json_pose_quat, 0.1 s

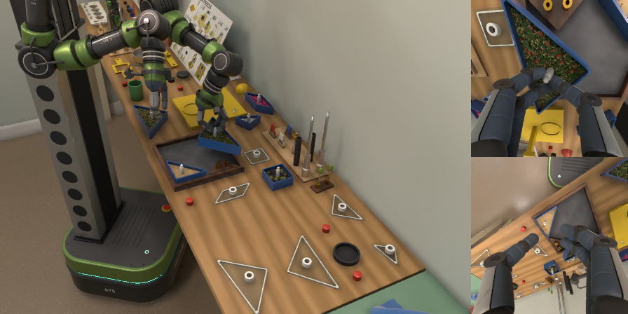R 330 -241 1062, 0 4 -100, -18 98 4, 32, tips 0 -25 145, 12 24 146, -12 23 147. L 451 -89 909, 8 5 -100, -89 -45 -9, 0, tips 0 8 145, 12 -13 147, -12 0 144. Base. Camera 769 -1292 1774, -16 77 -62, 98 20 0
{"right": {"position": [0.330, -0.241, 1.062], "rotation": [0.000, 0.088, -0.996, -0.020], "gripper": 0.032, "thumb": [0.000, -0.025, 0.145], "index": [0.012, 0.024, 0.146], "middle": [-0.012, 0.023, 0.147]}, "left": {"position": [0.451, -0.089, 0.909], "rotation": [0.041, -0.851, 0.524, -0.023], "gripper": 0.000, "thumb": [0.000, 0.008, 0.145], "index": [0.012, -0.013, 0.147], "middle": [-0.012, 0.000, 0.144]}, "base": [0.000, 0.000, 0.000]}

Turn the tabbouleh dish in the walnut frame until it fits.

{"right": {"middle": [-0.012, 0.023, 0.146]}, "left": {"position": [0.451, -0.089, 0.910], "rotation": [0.041, -0.850, 0.525, -0.024], "thumb": [0.000, -0.002, 0.141], "index": [0.012, 0.001, 0.141], "middle": [-0.012, 0.004, 0.143]}}
